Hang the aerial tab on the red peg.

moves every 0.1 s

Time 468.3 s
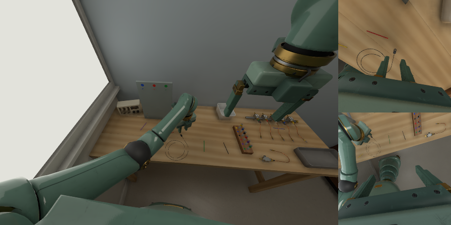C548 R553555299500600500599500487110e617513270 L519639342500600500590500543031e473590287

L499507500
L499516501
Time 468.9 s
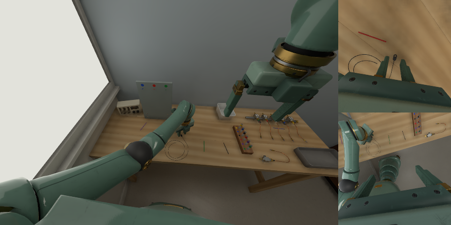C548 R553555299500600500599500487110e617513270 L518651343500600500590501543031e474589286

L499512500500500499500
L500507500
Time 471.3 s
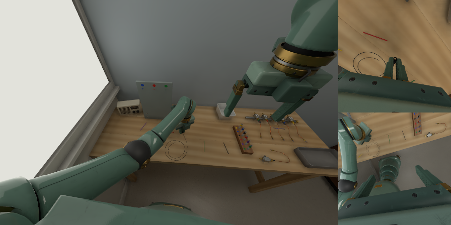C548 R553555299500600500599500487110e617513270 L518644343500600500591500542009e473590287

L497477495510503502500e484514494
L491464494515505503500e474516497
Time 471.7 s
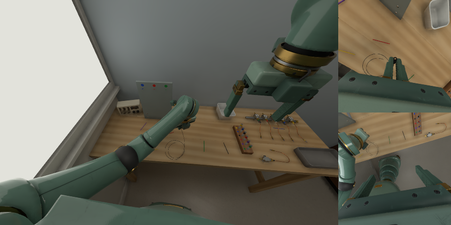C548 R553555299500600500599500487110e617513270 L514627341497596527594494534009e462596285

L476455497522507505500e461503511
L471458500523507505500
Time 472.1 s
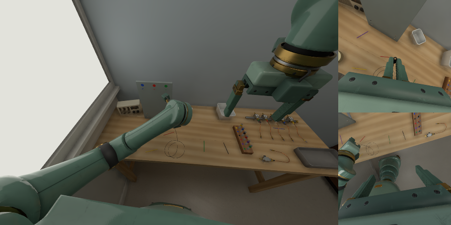C548 R553555299500600500599500487110e618513270 L502609341496581559597490521009e445597289

L466467509523507505500e460500500
L466470512523506505500e460503494
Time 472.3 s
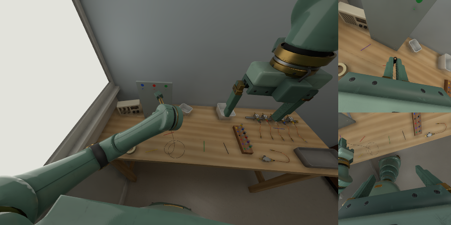C548 R553555299500600500599500487110e617513270 L495602343496570572599491514009e437598289

L466472515524506504500e460504489
L469475517525507504500e460504485
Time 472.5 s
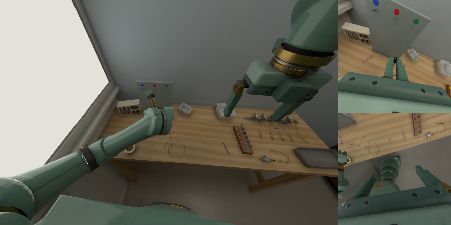C548 R553555299500600500599500487110e617513270 L487597347498556583599492508009e428598287

L473478518525507505500e460502484
L478481520525507505500
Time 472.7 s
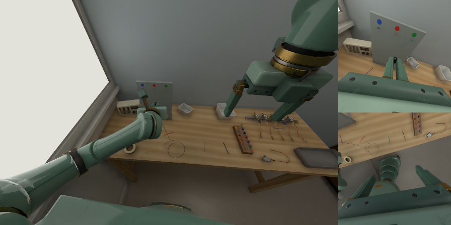C548 R553555299500600500599500487110e618513270 L482592351500540592600495502009e420599284

L484484520523507504500
L491489516518506503500
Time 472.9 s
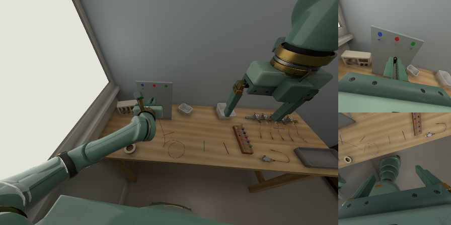C548 R553555299500600500599500487110e618513270 L479589355504526597600498497009e413598281

L496494511513504502500
L499497508509503501500
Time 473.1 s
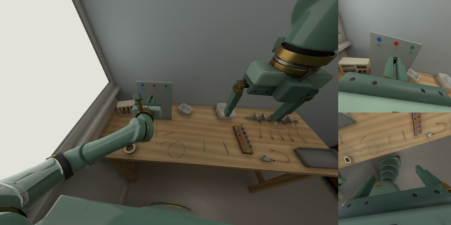C548 R553555299500600500599500487110e618513270 L479588357506517598600500494009e410598280

L499498505506502501500
hold
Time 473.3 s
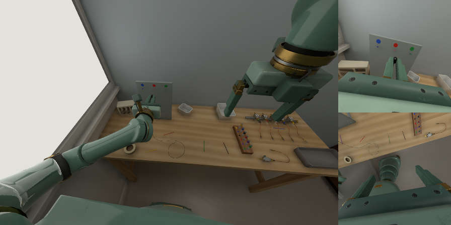C548 R553555299500600500599500487110e617513270 L478588358507514599600500493009e409597279

L500499501
L500499500
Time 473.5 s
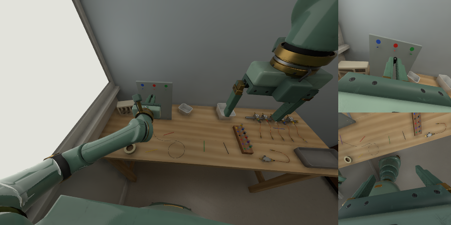C548 R553555299500600500599500487110e617513270 L479587359507514599600501493009e409597279

hold
hold
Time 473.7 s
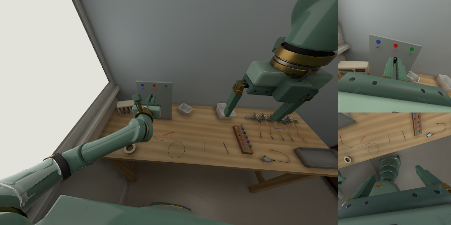C548 R553555299500600500599500487110e617513270 L478587358507514599600501493009e409597279

hold
hold
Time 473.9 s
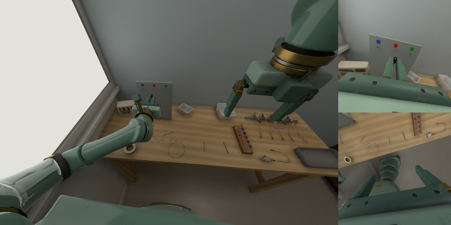C548 R553555299500600500599500487110e617513270 L478587358507514599600501493009e409597279

hold
hold
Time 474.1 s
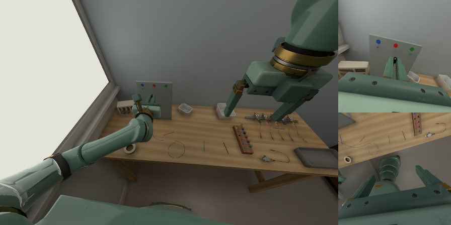C548 R553555299500600500599500487110e617513270 L478587358507514599600501493009e409597279

hold
hold
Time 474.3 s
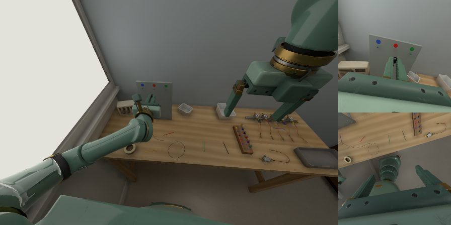C548 R553555299500600500599500487110e617513270 L478587358507514599600501493009e409597279

hold
hold
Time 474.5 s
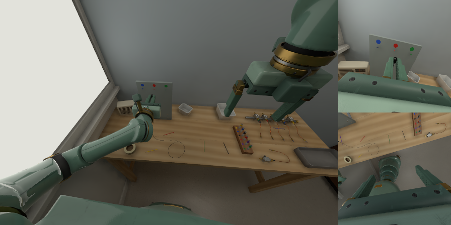C548 R553555299500600500599500487110e617513270 L478587358507514599600501493009e409597279

L500498505
L500497510
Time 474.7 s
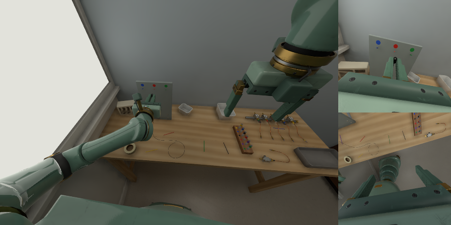C548 R553555299500600500599500487110e617513270 L478587360507514599600501493009e409597280

L500498515
L501498517
